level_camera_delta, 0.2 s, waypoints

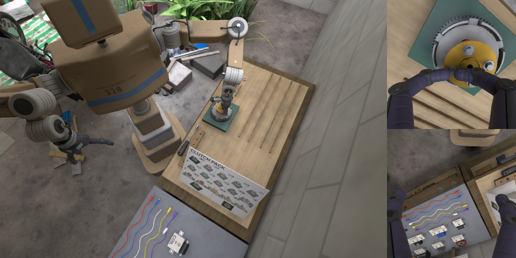R -413 687 197, 0 100 0, 87 0 49, 126, tips 0 -74 146, 0 74 147. L 139 1002 538, -2 100 -4, -13 4 99, 4, tips 0 11 130, 0 -10 131. Base. Camera 1961, -4 92 39, 100 4 0

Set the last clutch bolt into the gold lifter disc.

R500500500 L501501499504561497496t500490494i500515491 B500500500
